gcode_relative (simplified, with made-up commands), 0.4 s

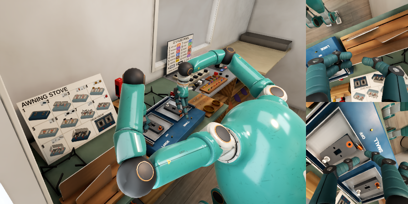R 439 10 123, 1 0 -100, -95 30 -1, 50, tips 0 -2 139, 12 26 150, -12 103 128. L 331 391 225, 0 0 -100, 25 97 0, 20, tips 0 19 129, 12 -18 131, -12 -18 131. Base. Camera -137 725 752, 62 -56 -55, -64 -76 5

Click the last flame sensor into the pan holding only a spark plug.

T1 G91 G1 X0.6 Y-0.8 Z-1.1 A0.0 B0.0 C0.0 S51.0
T1 M100 (index) 0.0 1.4 0.0
T2 G91 G1 X0.0 Y0.0 Z0.0 A0.0 B0.0 C0.0 S20.5
